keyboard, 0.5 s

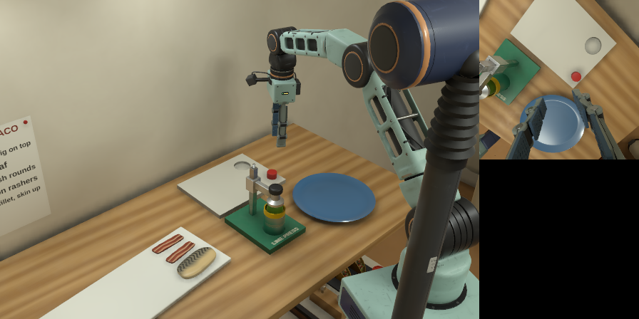R 120 825 1407, 0 100 -1, -16 1 99, 52. Base. Camera 1025, 1 54 84, 100 -1 0

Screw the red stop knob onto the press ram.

> a9 f89 w49 q34
